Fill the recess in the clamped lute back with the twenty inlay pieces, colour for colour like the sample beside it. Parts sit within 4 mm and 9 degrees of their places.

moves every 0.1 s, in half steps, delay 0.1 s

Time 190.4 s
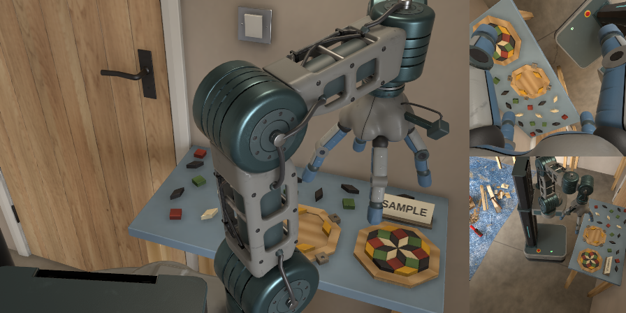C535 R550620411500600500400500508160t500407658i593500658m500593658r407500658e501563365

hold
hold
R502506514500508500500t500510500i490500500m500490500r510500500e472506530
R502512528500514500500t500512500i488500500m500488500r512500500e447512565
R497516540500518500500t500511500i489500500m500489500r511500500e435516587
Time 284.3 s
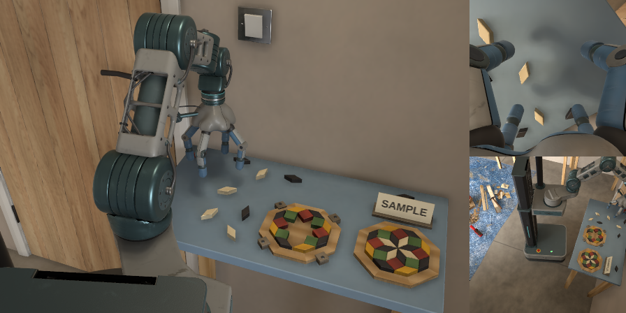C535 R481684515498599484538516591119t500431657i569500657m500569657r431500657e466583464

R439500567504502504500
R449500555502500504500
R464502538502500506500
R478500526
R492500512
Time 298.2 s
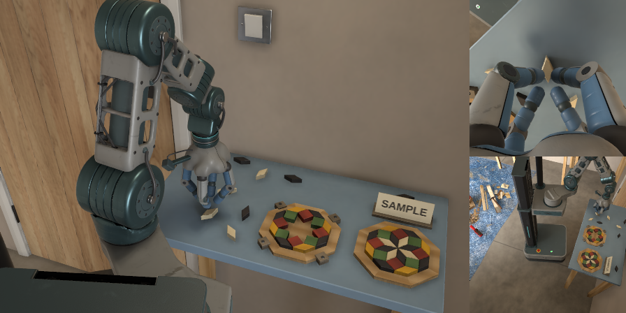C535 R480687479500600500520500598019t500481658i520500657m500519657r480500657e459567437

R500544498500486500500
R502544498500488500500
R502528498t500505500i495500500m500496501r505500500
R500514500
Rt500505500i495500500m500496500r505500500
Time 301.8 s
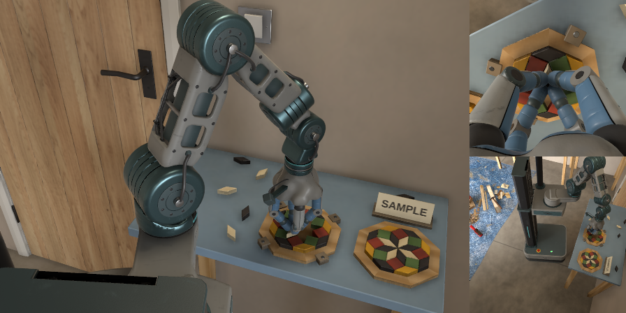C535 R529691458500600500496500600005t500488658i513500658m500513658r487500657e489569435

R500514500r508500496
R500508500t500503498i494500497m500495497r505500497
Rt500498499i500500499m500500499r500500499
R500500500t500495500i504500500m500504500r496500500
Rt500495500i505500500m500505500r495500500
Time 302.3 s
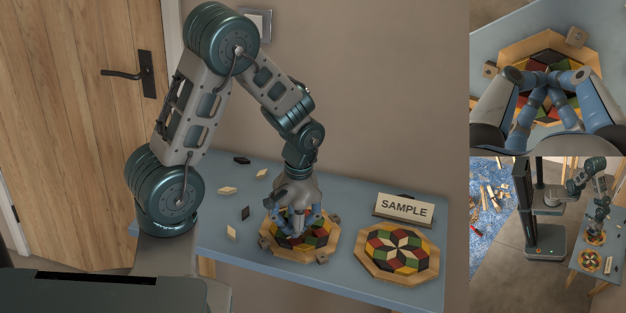C535 R529693458500600500496500600007t500487657i513500657m500513657r487500657e491570436

hold
hold
hold
hold
R500486500
R500470504t500498500i502500500m500502500r498500500
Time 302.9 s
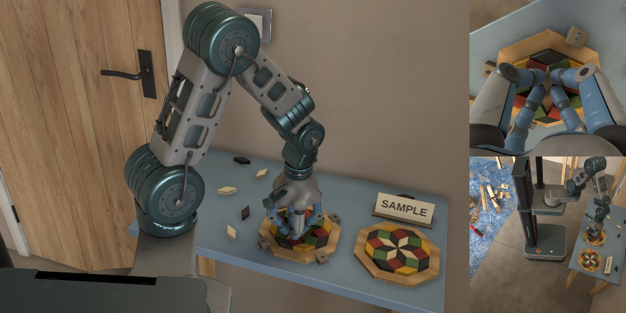C535 R529693458500600500496500600016t500483657i518500658m500518657r482500657e491570436

R494466524
R487472550
R479484576
R475494594
R475500600500498500500
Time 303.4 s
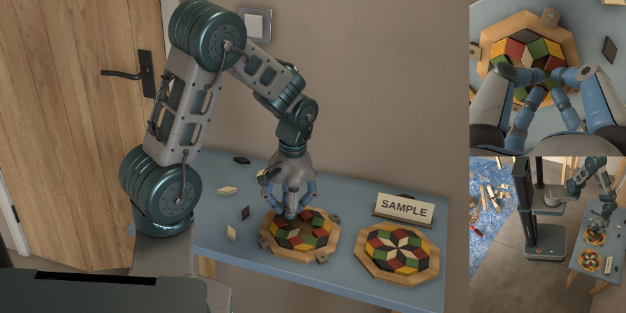C535 R526686470500600500496500600020t500481657i519500658m500519657r481500657e486569437

R475500602
R475500600
R473500600
R475500602502498500500
R475500600
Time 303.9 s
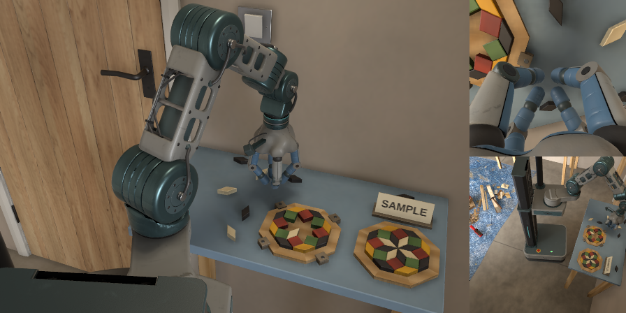C535 R519686498500600500495500600020t500481657i519500658m500519657r480500657e485575451

R479502588
R481502574
R487504552502498500500
R492506530
R498504512
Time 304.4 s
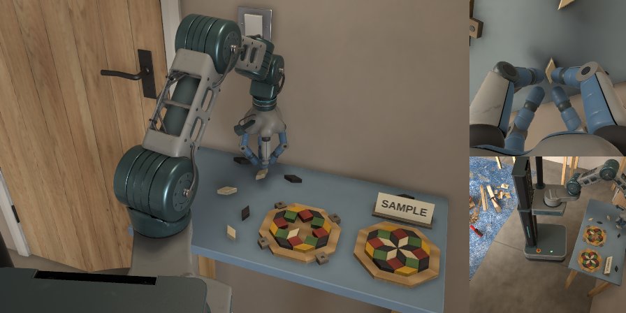C535 R514687517500600500494500600020t500481657i519500658m500519657r480500657e485584463

hold
R500500500
hold
R500504500
R500524500500504500500
R500542500500506500500
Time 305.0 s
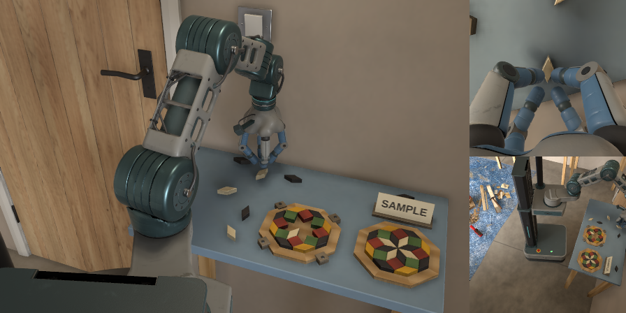C535 R514687518500600500493500600020t500481657i519500658m500519657r480500657e485585464

R500542500
R500530498t500504500i495500500m500495500r504500500
R500516498
Rt500504500i495500500m500495500r504500500
Rt500505500i495500500m500495500r505500500
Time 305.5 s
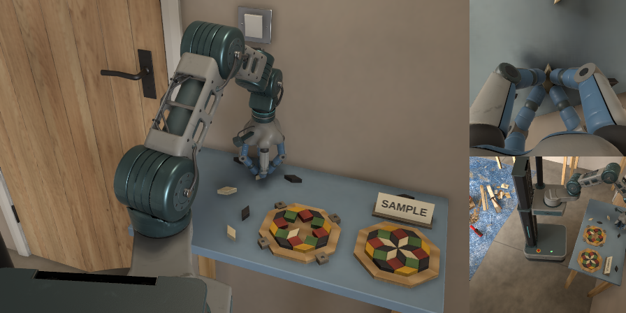C535 R514696518500600500496500600014t500484657i516500658m500516657r483500657e487588466

Rt500499500i499500500m500501500r505500500
R500502500t500503498i492500496m500493496r506500497
Rt500503498m500493496r506500496
R500500500t500505498i492500496m500492497r507500496
R500488500t500505498i491500496m500491496r508500496e494498496
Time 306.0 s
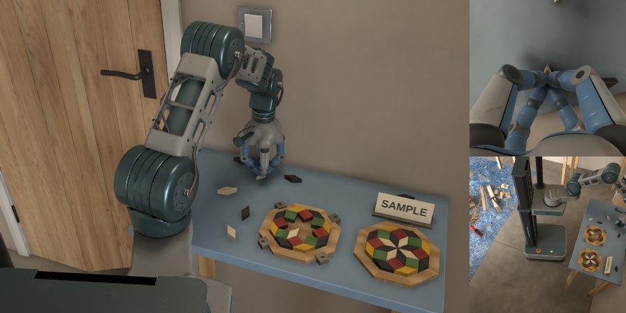C535 R514696518500600500496500600007t500487656i512500657m500513656r487500657e487588466

R502472496t500506497i490500495m500490495r509500495e490492490
R508458480t500507497i489500494m500489494r510500495
R519456460i488500493m500488493r511500494
R531468440t500508496i487500493m500487493r512500493
R537484426498502502500t500509495i485500492m500486492r514500492
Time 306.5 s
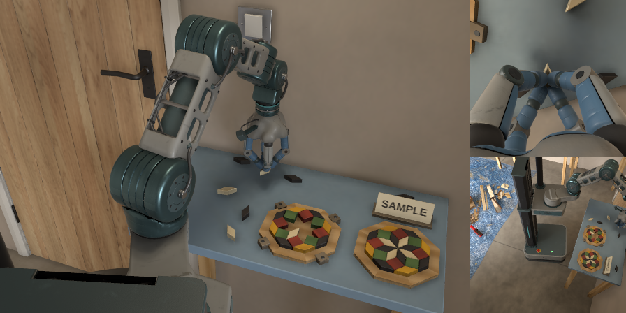C535 R517687513500600501496499600006t500487657i512500657m500512657r487500657e485584462

R541494419t500510495i484500491m500484491r515500492
R541498417t500510494i483500490m500483490r516500491
R541500415t500511494i482500489m500482490r517500490
R541500415t500512493i481500488m500481488r518500489
R541500417
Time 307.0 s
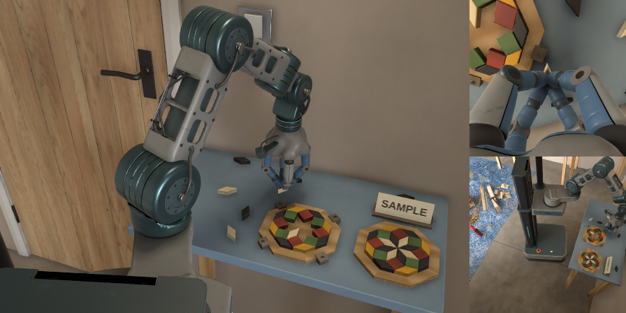C535 R528686490499600500497500600006t500487657i512500657m500512657r487500657e489576450

R541500419
R537500424
R533500434
R523504452
R514506472500502498500
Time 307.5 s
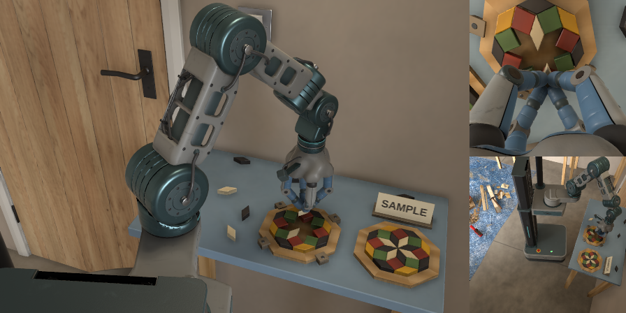C535 R538686471499600500497500600006t500487657i512500657m500512657r487500657e494572440

R506504488
R502502496
R500500500498500500500
R500500500
hold
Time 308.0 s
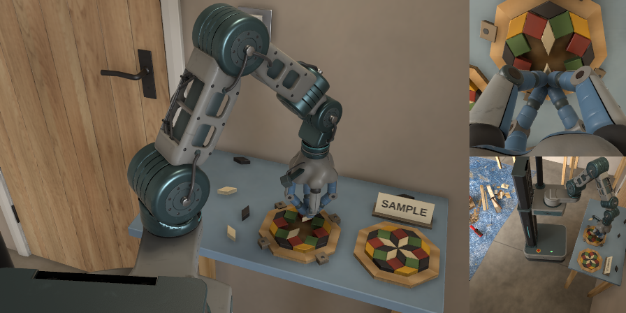C535 R539687468500600500498500600006t500487657i512500657m500512657r487500657e495572439

R500502500t500511494i482500489m500482489r517500490
R498510500500502500500t500509496i485500492m500485492r514500493
R496518500500504500500t500507496i488500493m500488493r511500494
R498518500t500506497i490500495m500490495r509500495
R500516500t500505498i491500496m500491496r508500496
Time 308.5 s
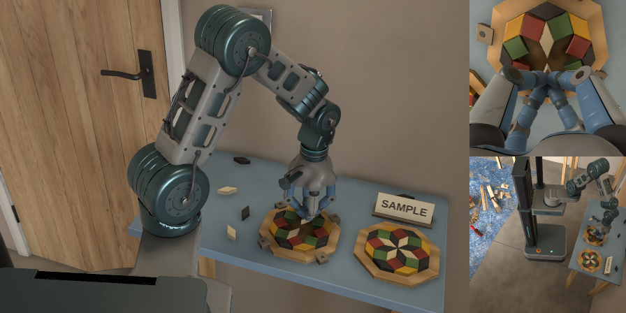C535 R538690468500600500499500600006t500487657i512500657m500513657r487500657e496573440

R500516500i492500496m500492496r507500496
R500516500t500504498i493500496m500493496r506500497
Rt500502498i496500497m500496497r504500497
Rt500498500i501500499m500501499r499500500
Rt500496501i505500501m500504501r496500501
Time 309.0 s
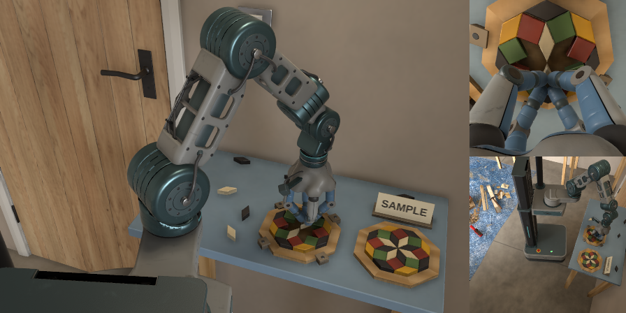C535 R538693468500600500499500600007t500487656i512500657m500513657r487500656e498574441

Rt500496501i505500501m500505501r495500501
Rr496500501
hold
hold
R500486500
R496472502500502500500t500498500i502500500m500502500r498500500
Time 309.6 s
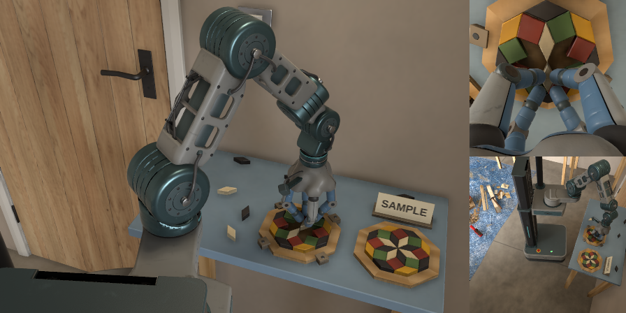C535 R538693468500600500499500600016t500483657i517500658m500518657r482500657e498574441

R478468514500512500500
R458472529500522500500i502500500
R439482543500528502500
R425494551500528502500
R423500553500528500500
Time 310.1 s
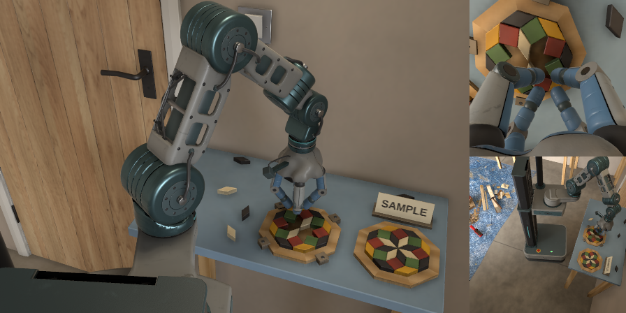C535 R530686474500600500513500599020t500481657i519500658m500519657r481500657e489571441

R423500555500528500500
R423500555500528500500
R423500553502528500500
R423500553502528500500
R423500553500528500500
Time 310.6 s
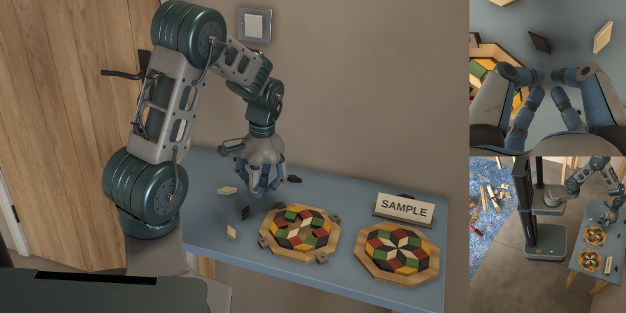C535 R509686488500600500539500592020t500481657i519500658m500519657r481500657e477572446

R429500549500528502500
R439500543500528502500
R458502531502526500500
R474506518502522500500
R488506508500514500500
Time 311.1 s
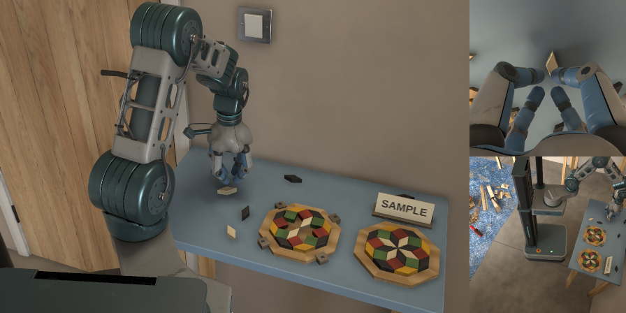C535 R492686500500600500561500579020t500481657i519500658m500519657r481500657e468574451

hold
R500500500
hold
hold
hold
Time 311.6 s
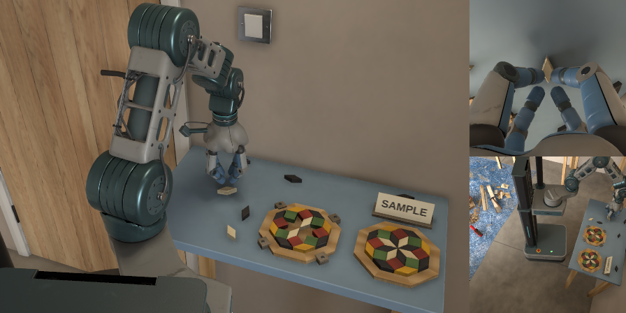C535 R491687501500600500566500575020t500481657i519500658m500519657r481500657e467575452

R502522500500494500500
R502544498500488500500e506520520
R502544498
R498530500502496500500t500505500i495500500m500495500r505500500
R500516500
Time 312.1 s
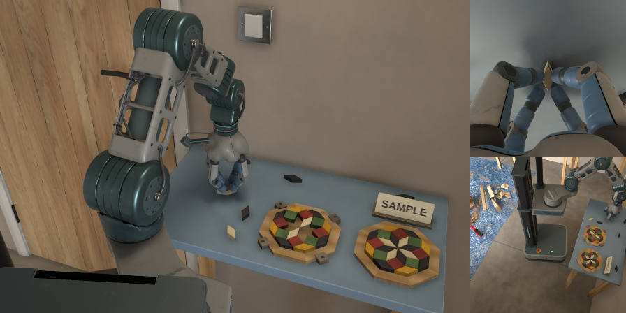C535 R491694501500600500562500579019t500481657i519500658m500519657r481500657e469578455

R500506500500500500500t500505500i495500500m500495500r505500500
Rt500501500m500495500r505500500
Rt500503498i494500497m500495497r505500497
Rt500505497i492500495m500493496r507500496
R500502500t500506498i491500496m500493496r508500496
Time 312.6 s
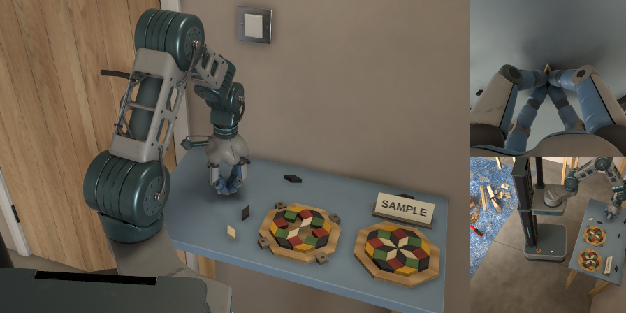C535 R491696501500600500562500579007t500487657i513500657m500513657r487500657e469579456

R500500500t500505498i492500496m500493496r508500496
R500486500t500506498i491500496m500491496r509500496
R504472498500502500500t500507497i489500495m500490495r510500495
R516460484500514500500t500508496i488500494m500489494r511500494
R534458470500526500500i487500493m500488493r513500493
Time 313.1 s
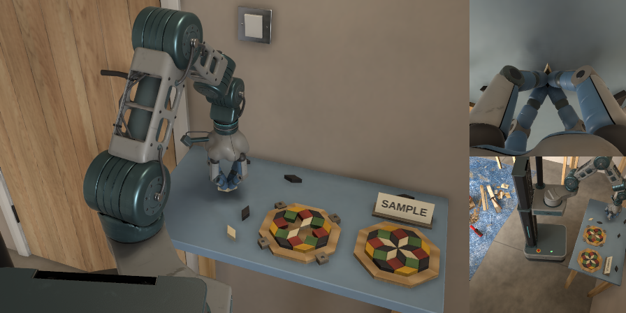C535 R491692501500600500563500578006t500487657i513500657m500512657r487500657e468577454

R557468449500532500500t500509495i486500492m500487493r514500492
R575484435500534500500t500510495i485500492m500485492r515500492
R583494427500536502500t500511494i484500491m500484491r516500491
R585498427498536502500i482500490r517500490
R585500427498536500500t500512493i481500489m500482489r518500489
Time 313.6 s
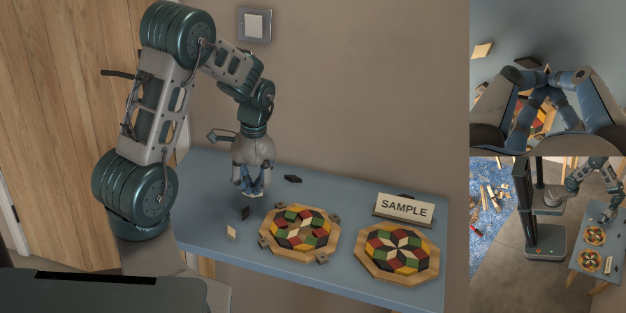C535 R509686485500600501584500555006t500487657i513500657m500512657r487500657e474572445

R585500427500536500500t500513492i480500488m500481488r519500488
R583500427500536500500
R581500427498536500500
R571500437498536500500
R559500449500534498500
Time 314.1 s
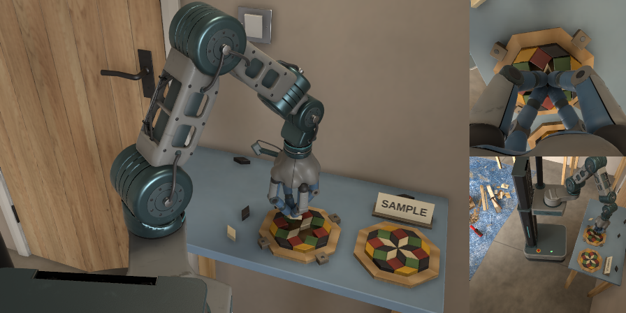C535 R531686466499600500597500524006t500487657i513500657m500512657r487500657e486571438

R542504463500530498500
R524506478498524500500
R512506492498514500500
R504502498
hold
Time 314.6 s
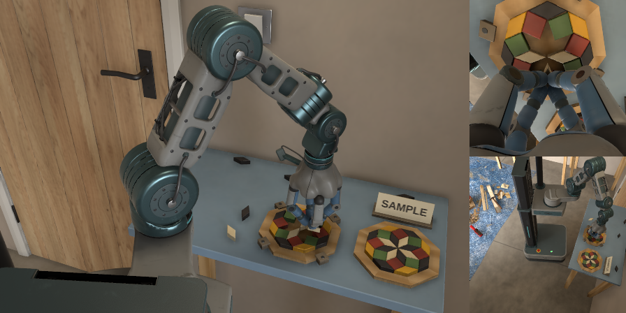C535 R539687459500600500600500503006t500487657i513500657m500512657r487500657e493572435

hold
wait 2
R498510500t500510494i484500490m500485491r516500491
R496520502502502500500t500508496i487500493m500488493r513500493
R498520502t500507496i489500494m500490494r511500494
R500516500500500500500t500506497i491500495m500491495r509500495
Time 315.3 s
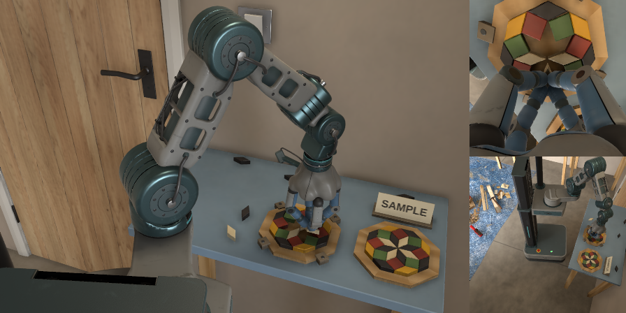C535 R539689459500600500600500502006t500487657i513500657m500512657r487500657e494572436

R500516500t500505498i492500496m500492496r508500496
R500516500m500493496r507500496
Rt500503499i495500498m500496498r504500498
R500502500t500498500i501500500m500501500r499500500
Rt500496501i504500501m500505501r496500501
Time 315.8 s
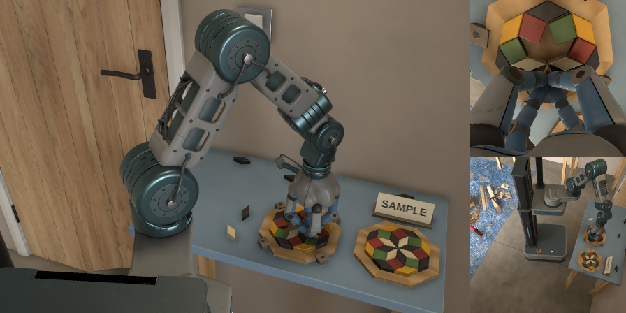C535 R539693459500600500600500502006t500487657i513500657m500513657r487500657e496574437

Rt500495501i505500501m500505501r495500501
hold
Rt500499500i502500500r498500500
hold
hold
R500486500
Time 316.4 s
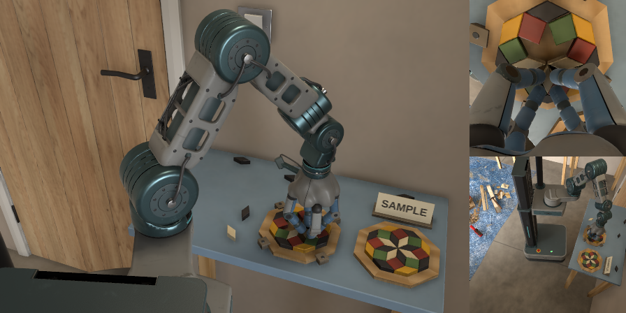C535 R539693459500600500600500502016t500482658i517500658m500517658r483500657e496574437

R496472500500502500500t500498500i502500500m500502500r498500500
R474466502500510500500
R450470503500516500500
R428482505500520500500
R416494505500522500500
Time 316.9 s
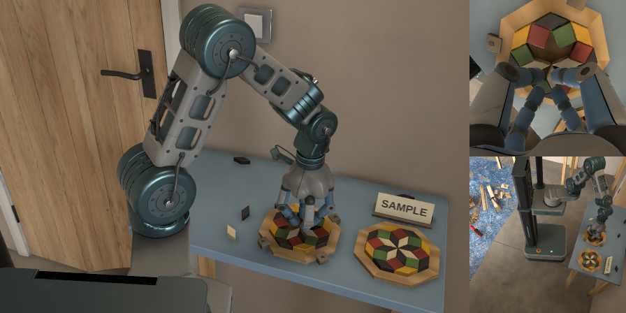C535 R533687459500600501600500496019t500481658i519500658m500519658r481500657e488570435

R414500505500522500500
R414500507500522500500
R412500507500520502500
R414500505500520502500
R420500505498522502500
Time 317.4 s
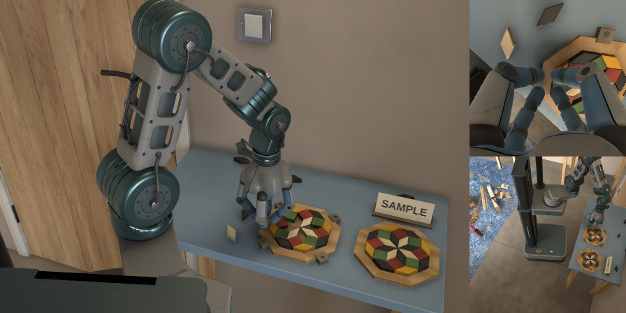C535 R510686461501600501597500476020t500481658i519500658m500519658r481500657e471567432

R428500505498522500500
R446504505500520500500
R466508502500518500500e474506496
R486506500500512502500
hold
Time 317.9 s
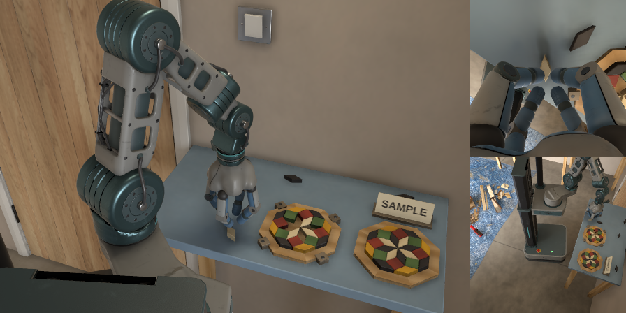C535 R494687462501600500591499458020t500481658i519500658m500519658r481500657e460566430

hold
hold
R500522500500494500500
R502544500500490500500
R504544500500492500500
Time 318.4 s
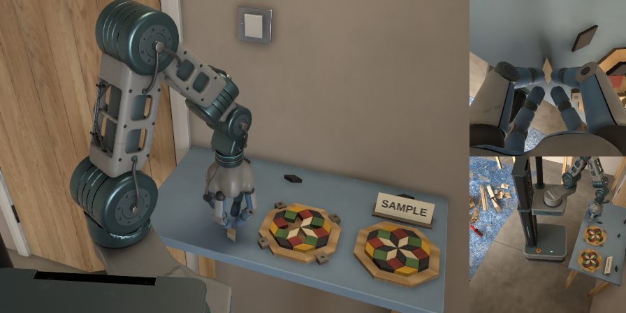C535 R493689462500600500590500457020t500481658i519500658m500519658r481500657e461567431

R502530498t500506500i494500500m500495500r505500500e512516514
R500514498
R498506500t500506500i494500500m500495500r505500500
Rt500501500i499500500m500494500r505500500
Rt500504498i495500498m500496498r504500498
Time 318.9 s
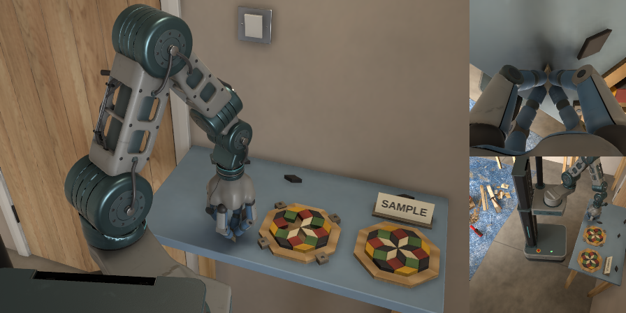C535 R494696462500600500592500460011t500486658i515500658m500515658r485500658e465570435

Rt500506496i491500495m500492495r508500495
Rt500506497
R500500500t500506498i492500496m500493496r507500496
R500486500t500506497i491500495m500491496r509500496
R504470500500498500500t500507497i489500495r510500496
